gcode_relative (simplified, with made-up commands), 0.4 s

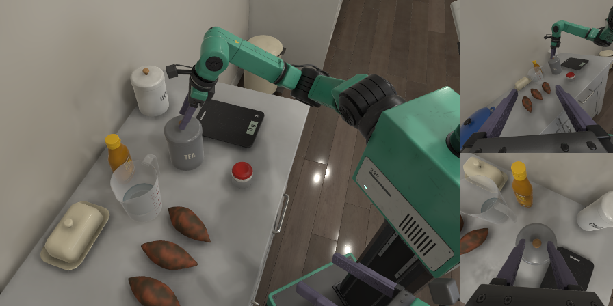R 374 -524 184, 38 -17 -91, -40 -92 0, 46. L 348 52 371, 31 -89 -33, -93 -22 -29, 80. Camera 559 168 920, -27 -56 -79, -90 43 0

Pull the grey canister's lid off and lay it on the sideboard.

T1 G91 G1 X0.1 Y-0.4 Z-15.7
